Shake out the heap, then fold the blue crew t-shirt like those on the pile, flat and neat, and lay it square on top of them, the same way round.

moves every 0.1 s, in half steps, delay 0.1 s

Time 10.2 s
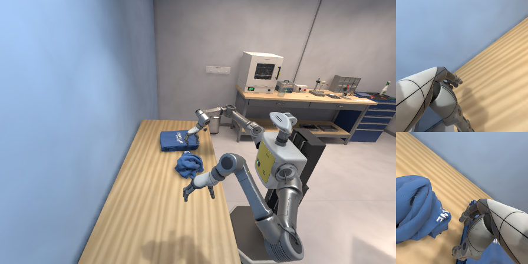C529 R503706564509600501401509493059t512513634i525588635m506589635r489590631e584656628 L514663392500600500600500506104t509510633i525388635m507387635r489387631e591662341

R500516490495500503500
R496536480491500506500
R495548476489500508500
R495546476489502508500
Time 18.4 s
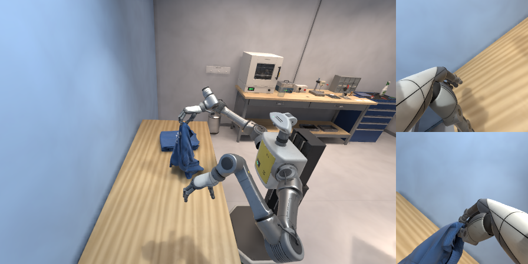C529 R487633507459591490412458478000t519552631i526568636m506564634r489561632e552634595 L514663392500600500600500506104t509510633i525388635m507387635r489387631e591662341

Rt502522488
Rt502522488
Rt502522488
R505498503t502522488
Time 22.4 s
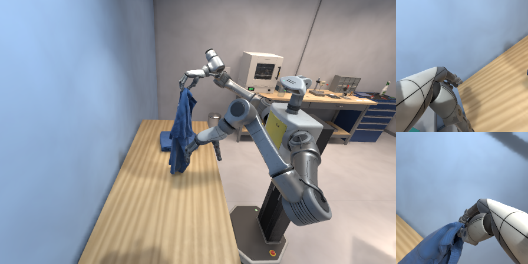C529 R487577507459591490412458478000t519552631i525568636m506563634r489561632e552579595 L514606392500600500600500506104t509510633i525388635m507387635r489387631e591607341

R505462503t502522488e498468498 L505464503e496468503
R505462503t502522488e496468499 L505462503e495468503
R504456501t502522488e495462497 L502456502e495462503
R502456502t502522488e498458498 L502456502e496458503
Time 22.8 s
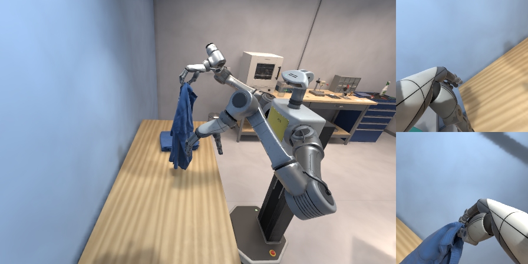C529 R487568508459591490412458478000t519552631i525568636m506563634r489561632e552569595 L514597392500600500600500506104t509510633i525388635m507387635r489387631e591597341

R502454502t502522488e498458498 L504456501e496458503
R504452501t502522488e498458498 L504452501e495458503
R504452501t502522488e497458496 L502452502e495458503
R503456504t502522488e498462498 L503456504e495460503
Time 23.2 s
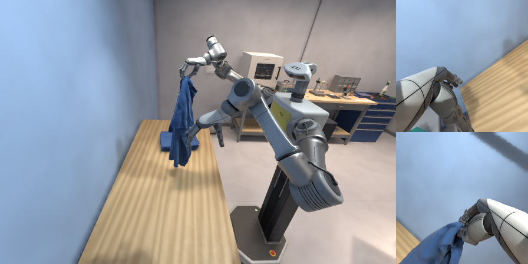C529 R487559507459591490412458478000t519552631i525568636m506563634r489561632e552560595 L514588392500600500600500506104t509510633i525388635m507387635r489387631e591588341

R503458504t502522488e498462498 L503458504e495462503
R503460504t502522488e498462498 L502458502e495462503
R504464501t502522488e498466498 L504464501e498466500
R504472501t502522488e496472501 L504472501e498472500
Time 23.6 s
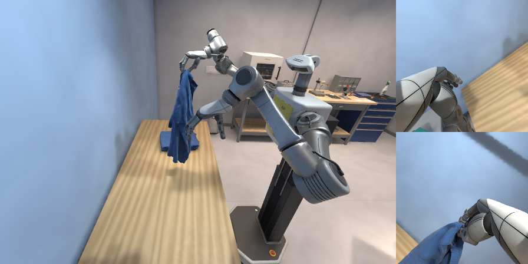C529 R487552508459591490412458478000t519552631i525568636m506563634r489561632e552553595 L514581392500600500600500506104t509510633i525388635m507387635r489387631e591582341

R504478501t502522488e496482499 L504480501e496482501
Rt502522488e498492498 L502488502e494492501
Rt502522488
Rt502522488
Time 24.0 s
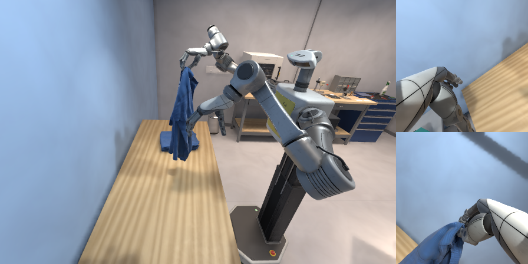C529 R487549507459591490412458478000t519552631i525568636m506563634r489561632e552549595 L514578392500600500600500506104t509510633i525388635m507387635r489387631e592577341

Rt502522488
Rt502522488
Rt502522488
Rt502522488
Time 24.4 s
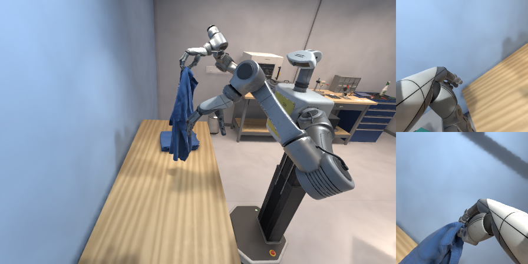C529 R487549507459591490412458478000t519552631i525568636m506563634r489561632e552549595 L514578392500600500600500506104t509510633i525388635m507387635r489387631e592577341

Rt502522488
R504492499500500502500t502522488
R508452468498500511500t502522488
R514406436495500517500t502522488
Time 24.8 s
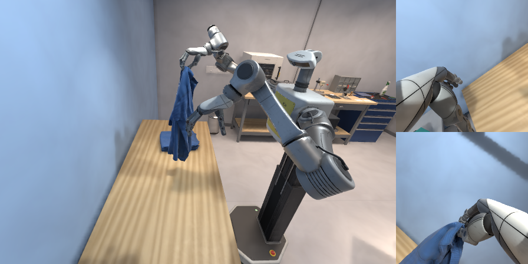C529 R487546505457590489413456478000t519552631i525568636m506563634r489560632e552547593 L514578392500600500600500506104t509510633i525388635m507387635r489387631e592577341

R515386442497500515500t502522488
R511410471t502522488
R505530495t502522488
R502646508t502522488
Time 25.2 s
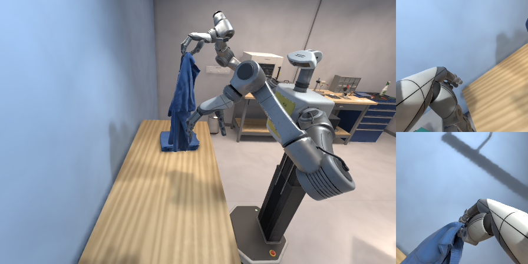C529 R489529497451587488416450479000t519552631i525568636m506563634r489560632e550538585 L514578391500600500600500506104t509510633i525388635m507387635r489387631e591577341

R498562513498500500500t502522488e491540516
R500400510t502522488
R508444498t502522488
R513596493t502522488
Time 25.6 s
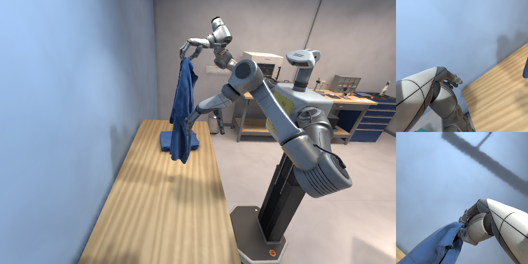C529 R488534498451587488416450480000t519552631i525568636m506563634r489560632e550540587 L513578393500600500600500506104t509510633i525388635m507387635r489387631e591577341

R505552497t502522488
R499398504t502522488
R503446505t502522488m500493497
R507608503t502522488e491560524
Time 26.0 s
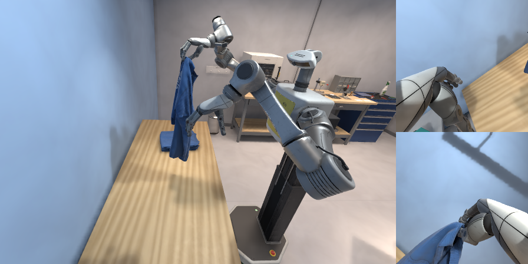C529 R488531497451586488416450479000t519552631i525568636m506563634r489560632e550541587 L514578392500600500600500506104t509510633i525388635m507387635r489387631e592577341

R505598505t502522488e490556522
R501474506t502522488e498492492
R505438503t502522488e501472484 L503498504
R510492498t502522488e497502496
